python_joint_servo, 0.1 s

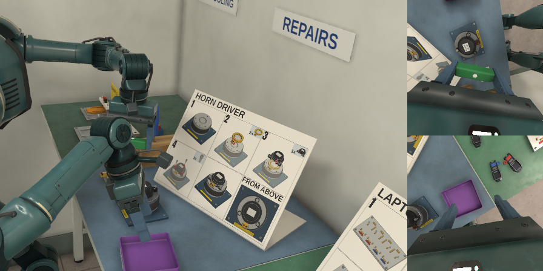R joints 27 64 -21 128 -122 101 50, 408 -333 146, 32 -10 -94, -15 -99 5, 85. L joints 85 6 -79 91 86 -101 153, 409 -50 185, 0 0 -100, -93 36 0, 75. Torso joints 384. Base. Camera 293 -1089 707, 25 87 -42, 97 -24 9
right.servo_j([0.473, 1.111, -0.363, 2.239, -2.126, 1.767, 0.869])
right.gripper.move(0.085)
left.servo_j([1.489, 0.102, -1.371, 1.585, 1.494, -1.762, 2.665])
left.gripper.move(0.075)
torso.move(0.384)
base.move(0.000, 0.000, 0.000)

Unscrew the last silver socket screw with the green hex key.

right.servo_j([0.495, 1.093, -0.391, 2.245, -2.136, 1.778, 0.879])
left.servo_j([1.497, 0.103, -1.364, 1.586, 1.501, -1.770, 2.666])
left.gripper.move(0.066)
